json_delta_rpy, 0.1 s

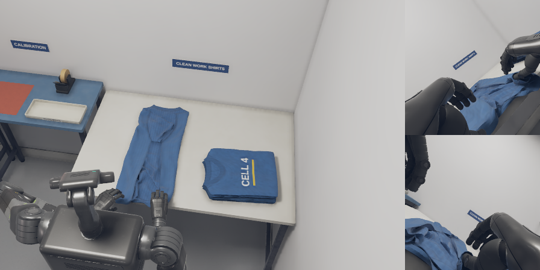R 407 -83 857, 83 18 -53, 52 11 85, 15, tips 15 32 124, 21 62 126, 4 62 125, -13 62 122, -28 64 109. L 344 75 872, 59 -26 -77, -70 32 -64, 50, tips 15 -14 125, 21 -79 125, 4 -79 125, -13 -80 122, -28 -81 110. Base. Camera -537 -375 2444, 65 6 -76, 14 -99 4

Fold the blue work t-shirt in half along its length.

{"right": {"position": {"x": 0.8, "y": 0.0, "z": 0.9}, "grip": 0.21, "middle": {"middle_x": 0.0, "middle_y": 1.2, "middle_z": -0.1}}}
